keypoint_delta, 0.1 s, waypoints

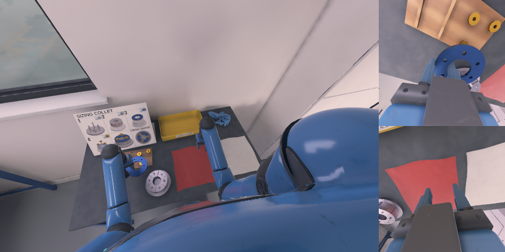R 86 760 396, -1 100 0, 97 1 24, 54. L -344 777 254, -1 100 0, 90 1 44, 34. Base. Camera 876, 0 81 58, 100 0 0

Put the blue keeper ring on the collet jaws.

R501500500499500500499500500 L534496483471499485531500516 B500500500
